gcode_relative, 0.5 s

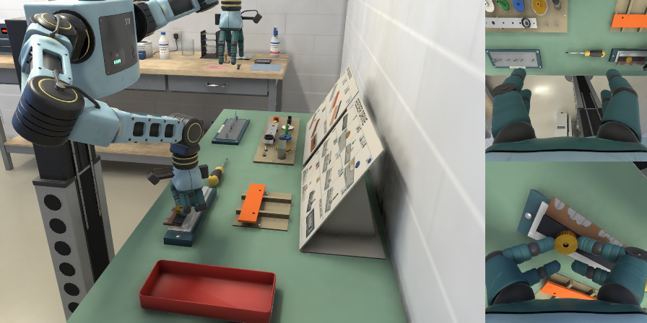R 356 -223 43, 0 0 -100, -54 84 0, 23, tips 19 -19 109, 19 19 109, -19 15 107, -19 -16 107. L 381 199 355, 0 0 -100, 0 -100 0, 112, tips 19 66 131, 19 -66 131, -19 -66 131, -19 66 131. Base. Camera 638 -1050 577, -16 90 -41, 98 18 0

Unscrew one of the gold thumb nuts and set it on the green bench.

T1 G91 G1 X-19.2 Y3.8 Z-0.2 A0.1 B0.4 C64.3 S8.0
T2 G91 G1 X-0.1 Y0.3 Z0.0
